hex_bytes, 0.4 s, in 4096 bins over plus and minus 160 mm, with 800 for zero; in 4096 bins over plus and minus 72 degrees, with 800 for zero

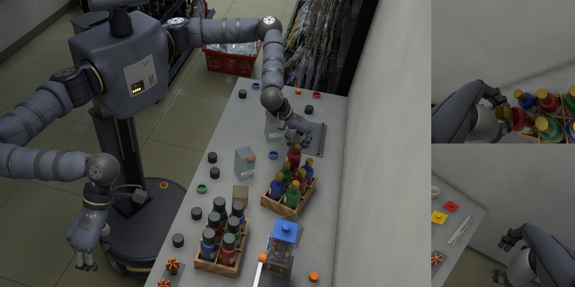R -263 836 463, 0 100 0, -37 0 -93, 38, tips 15 20 125, 23 74 125, 6 74 125, -10 40 66, -22 39 60. L 298 930 942, 1 100 -1, -100 1 -3, 18, tips 15 -30 124, 24 -63 125, 6 -62 125, -11 -43 55, -22 -42 51. Base. Camera 1927, 1 70 71, 100 -2 0

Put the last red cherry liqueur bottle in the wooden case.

8008008008008008009AE8008008008008008008008008008008008008008008007F4801A32800800800F72800800800800800800800800800800800800800800800800800800
